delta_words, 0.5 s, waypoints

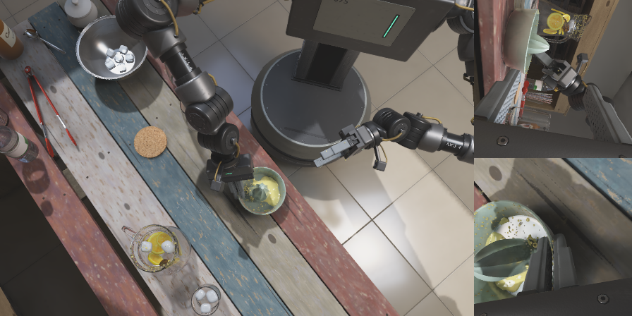R 7 1037 178, 23 85 -48, -97 20 -10, 4. L 221 989 260, -89 -1 -45, 1 -100 0, 70. Camera 1073, 0 97 26, 100 0 0

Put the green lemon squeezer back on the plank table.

R up 1 tipaway 0 open 29 L right 0
